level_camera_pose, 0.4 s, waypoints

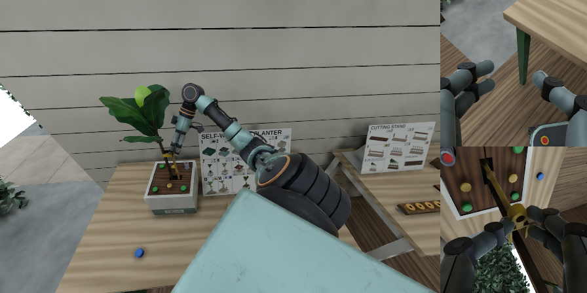R -186 457 465, -38 84 -39, 13 -36 -92, 13, tips 0 -7 145, 12 22 150, -12 23 146. L -349 646 -138, -60 63 49, 69 11 71, 42, tips 0 30 146, 12 -29 147, -12 -29 146. Base. Head -56 43. Camera 1601, 0 69 73, 100 0 0
R453614366462584461513464408013t500500500i500500500m500500500 L413662215440563549569511571042t500500500i500500500m500500500 B500500500 E500500

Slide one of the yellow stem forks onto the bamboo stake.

R449614366462584462513464408000t500508496i500488497
